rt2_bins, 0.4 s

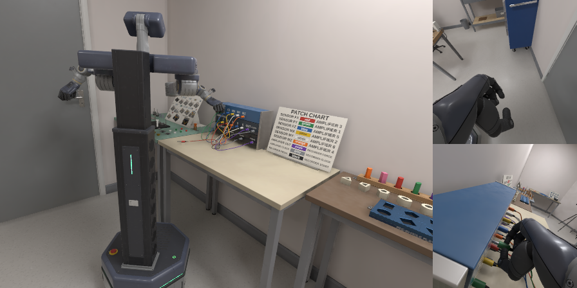R 551 -390 192, 5 -40 -91, -68 -68 26, 1, tips 18 36 105, 18 58 107, 6 45 63, -10 43 55, -22 42 51. L 352 635 247, 34 28 -90, 85 -49 17, 11, tips 17 -28 107, 17 -66 107, 6 -43 74, -10 -41 66, -22 -39 59. Base. Camera -1150 -421 496, 95 3 -30, 5 -100 6

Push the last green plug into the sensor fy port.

0 133 123 128 128 128 128 255 128 128 128 128 128 128 128 128 128 128 128 128 128 128 128 128 128 128 128 128 128 225 128 128 128 128 128 128 128 128 128 128 128 128 128 128 128 128 128 128
